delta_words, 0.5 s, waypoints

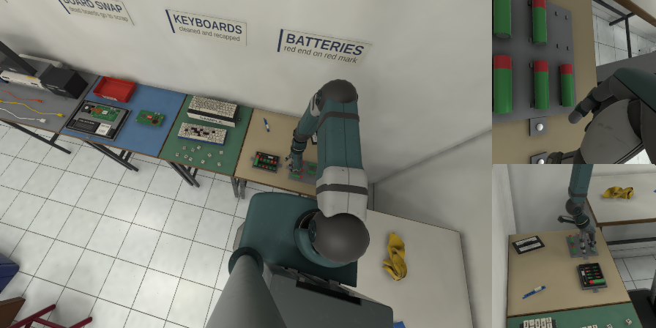R 235 983 391, -37 92 14, 41 30 -86, 26, tips 16 18 124, 15 75 126, 7 43 74. Camera 1040, 0 93 37, 100 0 0

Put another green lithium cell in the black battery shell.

R right 130 down 5 near 30 tipnear 13 cw 37 tipright 8 open 1t500500500i500500500m500500500
